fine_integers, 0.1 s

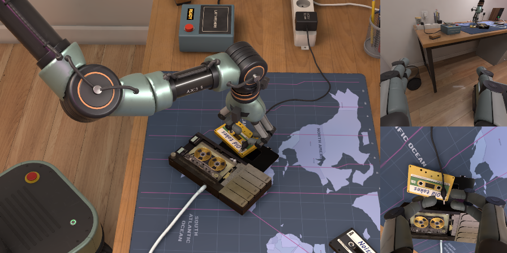R 433 -561 49, 7 2 -100, 25 -97 0, 23, tips 0 -21 130, 12 19 131, -12 20 130. L 502 355 78, 33 -90 -28, -94 -33 -4, 126, tips 0 75 145, 12 -74 147, -12 -74 147. Camera -250 -1206 1137, 42 52 -75, 75 -66 -4
43289,-56062,4880,-31085,-3924,-1099,2340,0,-2094,12961,1151,1925,13061,-1152,1987,13038,50245,35464,7847,16801,-12359,13066,12610,0,7514,14544,1151,-7409,14653,-1152,-7409,14653

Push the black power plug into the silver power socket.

43336,-56054,3037,-31193,-3644,-12,2373,0,-2152,12992,1152,1957,13076,-1152,2023,13053,50275,35453,7832,16799,-12359,13073,12610,0,7516,14543,1152,-7410,14652,-1152,-7410,14652
